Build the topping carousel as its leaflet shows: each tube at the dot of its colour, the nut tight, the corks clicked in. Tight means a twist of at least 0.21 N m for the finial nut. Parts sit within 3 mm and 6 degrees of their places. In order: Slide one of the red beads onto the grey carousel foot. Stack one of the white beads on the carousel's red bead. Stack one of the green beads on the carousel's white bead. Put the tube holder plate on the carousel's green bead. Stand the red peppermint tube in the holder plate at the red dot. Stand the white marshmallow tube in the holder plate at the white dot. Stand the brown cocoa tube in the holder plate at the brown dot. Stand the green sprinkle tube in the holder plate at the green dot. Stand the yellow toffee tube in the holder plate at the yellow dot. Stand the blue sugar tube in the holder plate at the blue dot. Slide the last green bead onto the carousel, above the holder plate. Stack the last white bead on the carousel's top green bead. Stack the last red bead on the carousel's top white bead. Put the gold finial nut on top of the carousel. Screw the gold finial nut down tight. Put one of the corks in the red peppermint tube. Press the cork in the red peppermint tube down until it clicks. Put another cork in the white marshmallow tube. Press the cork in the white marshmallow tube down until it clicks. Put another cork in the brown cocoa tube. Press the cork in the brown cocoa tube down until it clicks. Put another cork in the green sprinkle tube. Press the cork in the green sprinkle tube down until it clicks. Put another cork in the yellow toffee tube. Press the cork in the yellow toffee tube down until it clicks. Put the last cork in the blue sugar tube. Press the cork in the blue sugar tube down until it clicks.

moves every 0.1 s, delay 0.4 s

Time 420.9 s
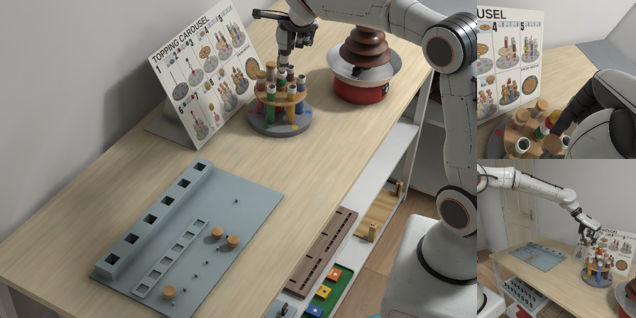C541 R534757656490599501504500600012t522543676i522589678m509564589r486561579l469560572e607677542

R507529528500496503500
R504534519501497503500
R502531510
R500524504501500501500
R499513499
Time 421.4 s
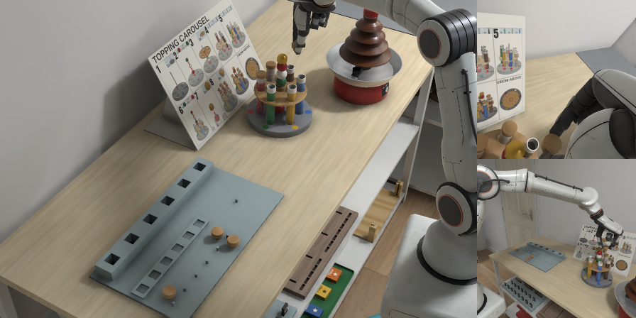C541 R544761678486599499495501600012t522543676i522589678m509564589r486561579l469560572e606683556

hold
hold
hold
hold
hold
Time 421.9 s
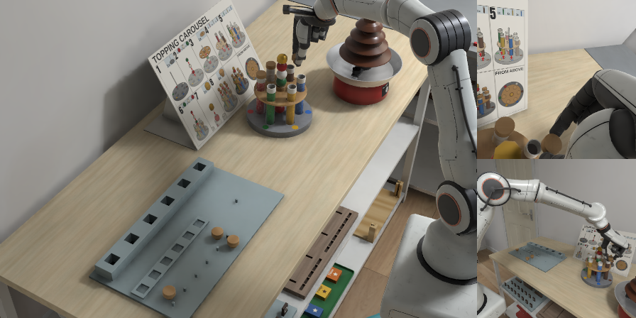C541 R544773682484599498493500600012t522543676i522589678m509564589r486561579l469560572e605686560

R500499498
R500499497
hold
hold
R500499499
hold
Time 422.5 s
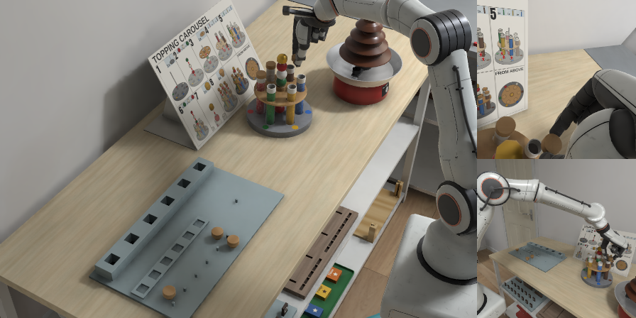C541 R544773682484599499493500600012t522543676i522589678m509564589r486561579l469560572e605686560

R498500499t500510498i501489497
R494502498t500512497i502487496
R491503498
R491503499t501513497
R494503499
R497504499
R500504499
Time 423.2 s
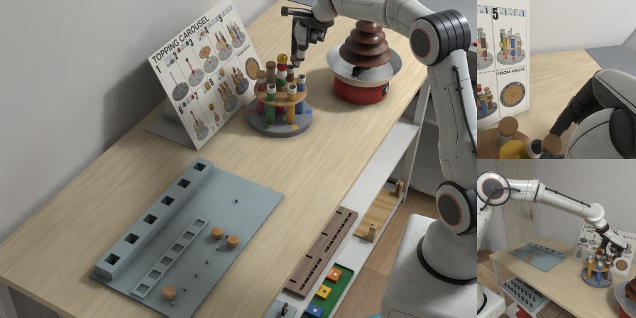C541 R542774682484599499493500600012t521543676i522589678m509564589r486561579l469560572e604686560

R501504499
R501503499
R500503498
R500502498
R501501499
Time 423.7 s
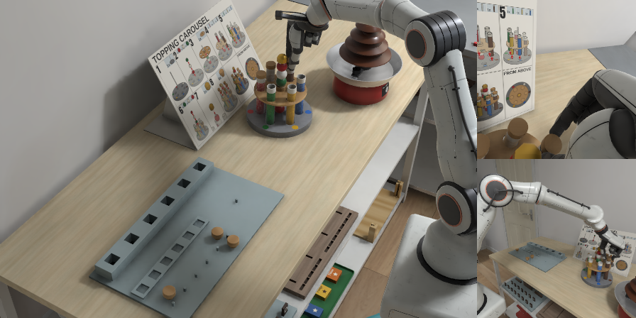C541 R540777682484599499493500600012t521543677i522589678m509564589r486561579l469560572e603687561

hold
hold
hold
Rt501507498i501493498
Rt500501500i500499500
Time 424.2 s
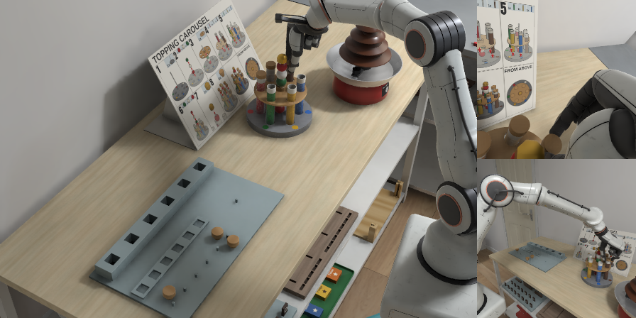C541 R540779682484599499493500600011t521544677i522589678m509564589r486561579l469560572e603687562

Rt500499500i500501500
Rt500499500i500501500
Rt500498500i500502500
Rt500498500i500502500
Rt500498500i500502500
Rt500498500m500499506r500497504l501497503
Ri499501500m500499508r500498504l500498504
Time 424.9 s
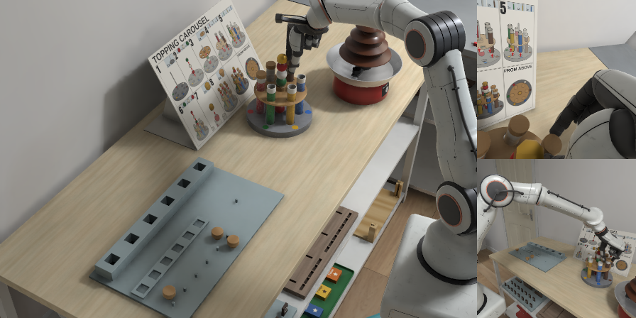C541 R540779682484599499493500600015t521541677i522591678m509564589r486561579l469560572e603687562

Rm500496508r500497509l501497508
Rm499499508r500500506l500499505
R500498499m499500507r500499504
Rr500500503l501500502
Rm500501503r500500503l501500502
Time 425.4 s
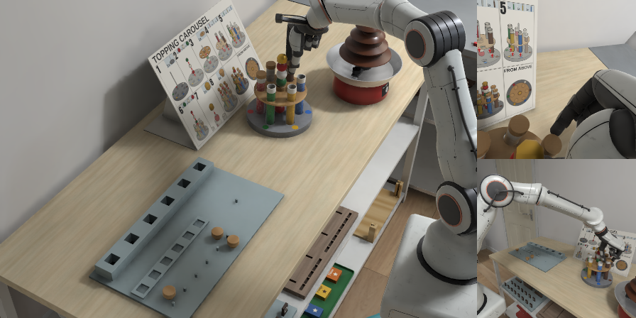C541 R540779682484599499493500600018t521539677i522594678m510561597r486558585l469557577e603687562

R501496499m500501502r500500503l501500502
R501490499m500501502r500500503l500500502
R501485499r500499502l500500502
R501484498
R500487499l501499501
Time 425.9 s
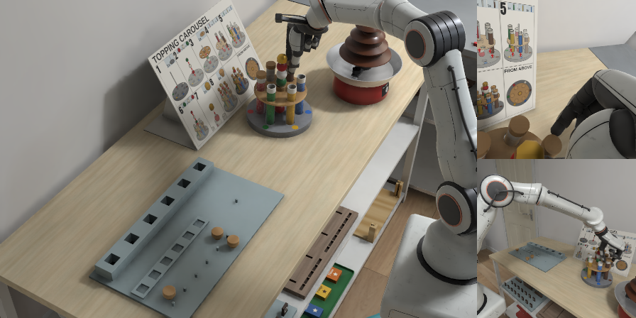C541 R540778682484599499493500600018t521539677i521594678m509561604r486558592l469556582e603687562

hold
hold
hold
hold
Rt500506500i500494500
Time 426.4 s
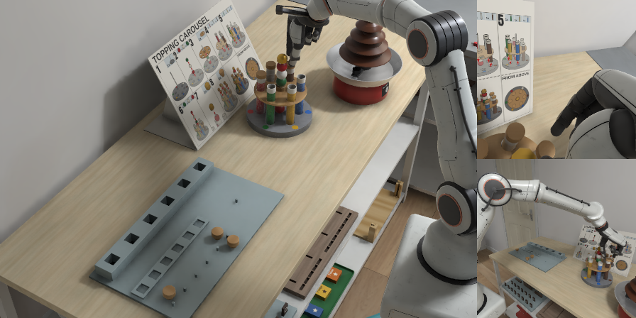C541 R540772682484599499493500600018t521539677i521594678m509562605r486557594l470555584e603686560

Ri501494500m499500500
Rt500505500i501494500
Rt500505500i501494500
Rt500505500i500494500
Rt500505500i500494500
Rt500505500i500494500
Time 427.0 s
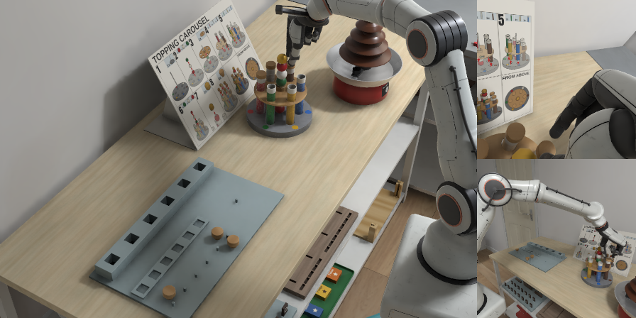C541 R540772682484599499493500600010t521544677i523588678m508562605r486557594l470555584e603686560

Rt500505500i500494500m501500500
Rt500505500i500494500
Rt500505500i501495500
R501500499t500505500
R501502499t500502499i501496499
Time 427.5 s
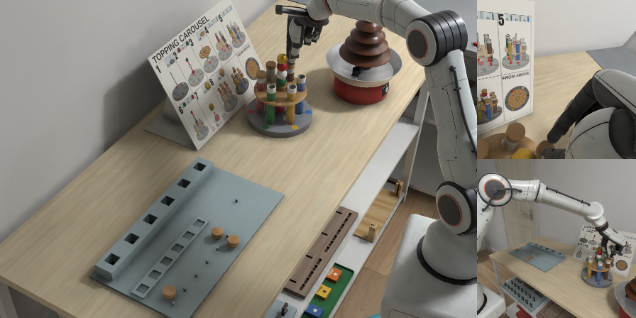C541 R540772682484599499493500600000t521552677i523579679m508562605r486557594l470555584e603686560

R501504498t501505498i501494498m500500499r500500499l500501499
R501504498t500505498m500500496r500501496l500501497
R500504499t500505499m500500495r500500496l501500496
R500506499t500506499i501493498m500500496r500500496l501501496
R501508499t500507498i501491497m500500496r500501496l500501497
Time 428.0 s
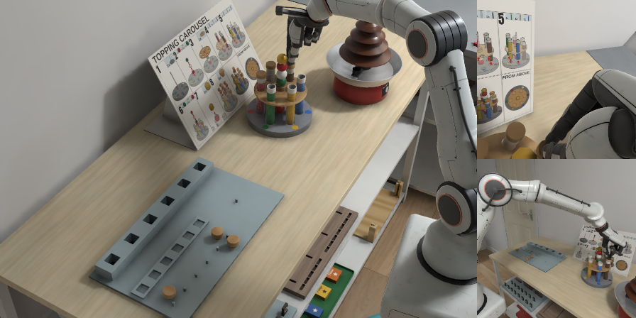C541 R540774682484599499493500600000t521556677i524574679m509562605r486557593l470555584e603687561

R501511498m500500496l500501498
R501513498r499501497l500500498
R500515498
R500499500500500500500
R500499499t501508498m500501499
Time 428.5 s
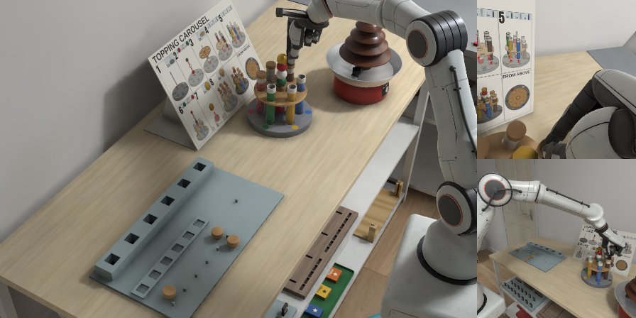C541 R540774682484599500493499600000t521556677i524573678m509562598r486558587l470557579e603687561

R500500500500500500500i501494498
Rt501509498i501493498m500500499r500501499l501501499
R501500499t501509497i502491497m500500498r500502498l501501498
Rt501509497m500500497r500501497l500501497
Rt501507497i501492497r500501498l500500499
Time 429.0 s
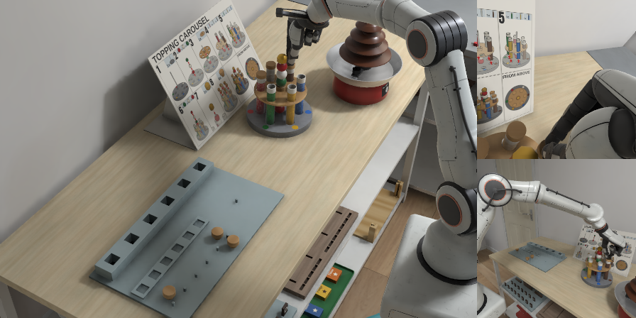C541 R540774682484599499493500600000t521557677i524573678m509563596r486558585l469557577e603687561

R501494499t501509497i501491497m500501497r500501497l500501498
R501488499t500503499i500497499r500501498
R500483499500500500500m500500501r500500501l501500501
R500484498m500499504r500499503l501499503
R500489499i501497499m500499504r500499503l501498503
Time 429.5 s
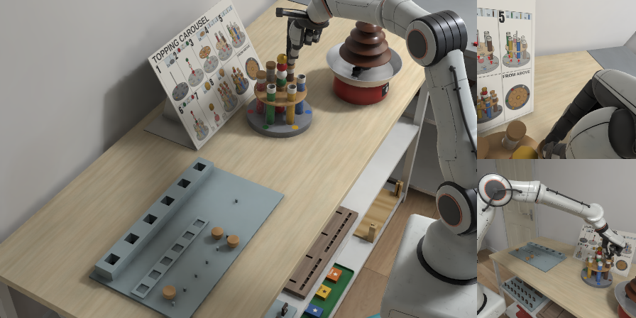C541 R540774682484599499493500600000t521557676i524573678m509563592r486560582l469558575e603687561

Rr500499502
Rm500500502
Rt500503499r500500501l501500501
R501498498
R500489498t500498499i500502500m500500502r500500502l501500502
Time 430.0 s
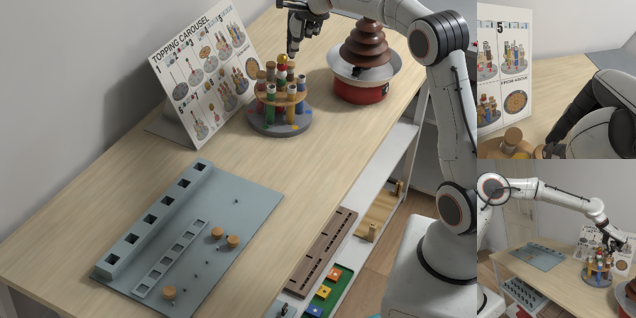C541 R540768682484599499493500600000t521557676i524574679m509562595r486559585l469557577e604686560

R499478496501500500500t500488500i498513501m500499505r500498504l501499503
R495474490503499499500t500480500i498521500m500499508r500498507l500499506
R491476483504498498500t500482501i498520500m500500507r500499506l500499505
R484484472505498497500t500490500m500500503
R478490462506499497500l500500501
R473495455506500498500
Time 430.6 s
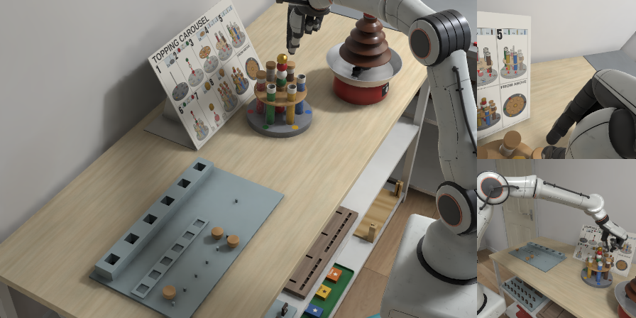C541 R539761680485599501492498600007t521545676i523586679m509562602r486557590l470556581e604684557

R472499452504501499500
R472502453501502499500
R471503452500504499500
R472503452499505500500
R473504452498505501500
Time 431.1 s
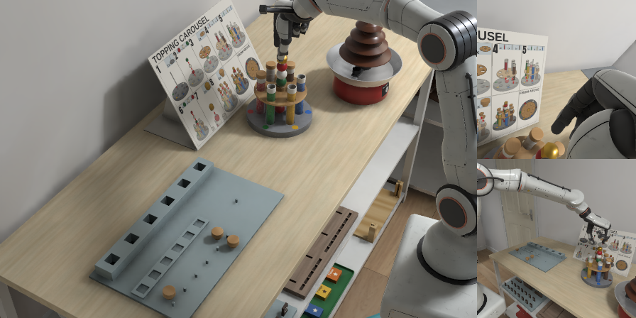C541 R527756661488599511491488599023t521536676i522598679m509562605r486557593l470556584e605678542

R473505453497505501500
R474505453496506501500
R475505452497506501500
R475506451497506501500
R477508452497506502500
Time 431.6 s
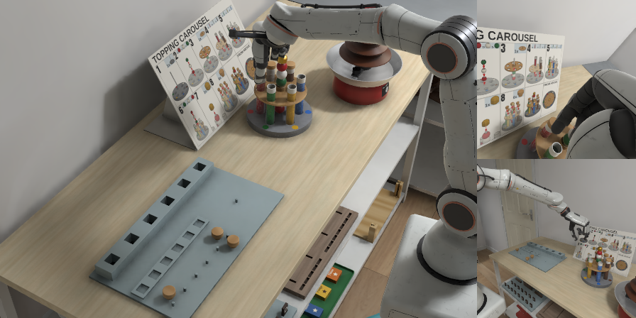C541 R511758635488599512500488599023t521536676i522598679m509562605r486557593l470556584e603676533

R477509451497506502500t500501500
R479510450497506501500
R480511450497506501500
R481512450498506501500
R482512450498506501500
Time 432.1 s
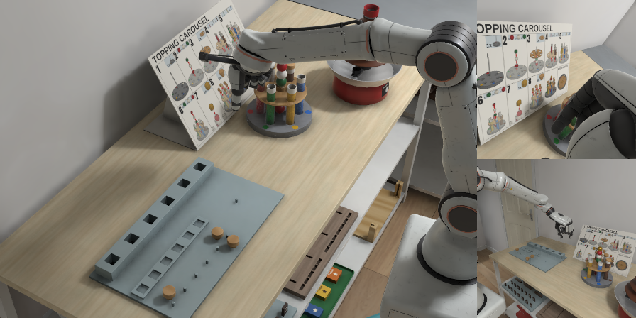C541 R498762609486598510513492599023t521536676i522598679m509562605r486557593l470556584e599676528

R483514449498507501500
R484515449499506501500
R485515449499506501500
R486514450498506501500
R486515448498506501500
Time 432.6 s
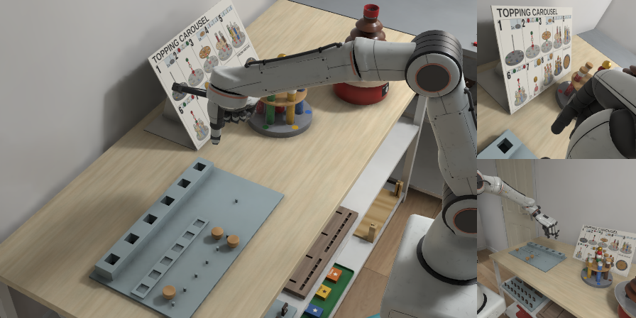C541 R487768582485598510525494597022t521536676i522598679m509562605r486557593l470556584e591679523

R486516449499506501500
R487516450499506502500
R487516449499505502500
R486515449499505502500
R486515449499506503500
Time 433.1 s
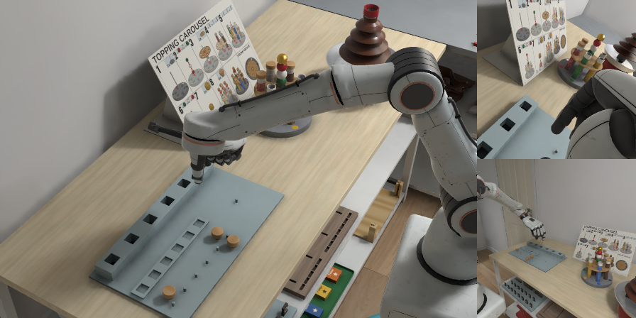C541 R479776554483598512536494593022t521536676i522598679m509562605r486557593l470556584e580684515

R487515450499506503500
R487516450499506503500
R486517450499506503500
R486518450499506504500
R486520454499505504500
